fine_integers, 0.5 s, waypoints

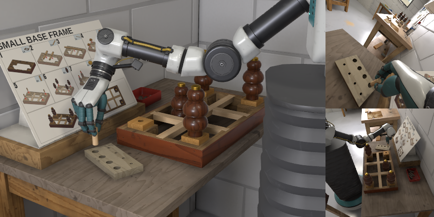R 592 -120 84, 0 0 -100, 35 94 0, 7, tips 16 36 124, 24 60 125, 6 56 125, -10 41 58, -21 41 53. Base. Camera 198 1011 566, 17 -93 -34, -98 -18 -1
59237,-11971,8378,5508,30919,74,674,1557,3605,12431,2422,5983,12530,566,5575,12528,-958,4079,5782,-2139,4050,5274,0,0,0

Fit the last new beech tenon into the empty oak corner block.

59000,-12337,10020,5512,30933,76,0,1634,4772,12031,2278,5301,12316,563,5084,12310,-1020,4349,5528,-2139,4150,5074,8,-3,1
